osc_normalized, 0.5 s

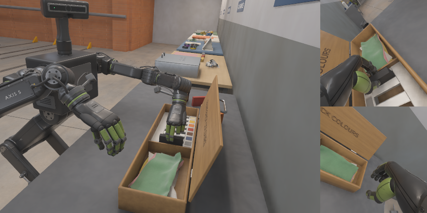R 484 -386 1009, 16 0 -99, 99 0 16, 37, tips 15 21 124, 21 73 126, 4 73 125, -13 73 122, -28 75 110. L 574 -55 882, 2 1 -100, -13 99 0, 14, tips 16 -31 124, 24 -60 126, 7 -60 125, -10 -43 56, -22 -42 50. Base. Camera 759 -832 1357, -27 88 -39, 94 33 7

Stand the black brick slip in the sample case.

[0.000, 0.000, 0.000, 0.000, 0.000, 0.000, 0.23, 0.000, 0.000, 0.000, 0.000, 0.000, 0.000, 0.000, 0.000, 0.000, 0.000, 0.000, 0.000, 0.000, 0.000, 0.000, -0.001, -0.001, -0.058, 0.000, 0.000, 0.000, 1.00, 0.000, 0.000, 0.000, 0.000, 0.000, 0.000, 0.000, 0.000, 0.000, 0.000, 0.000, 0.000, 0.000, 0.000, 0.000, 0.000, 0.000, 0.000]
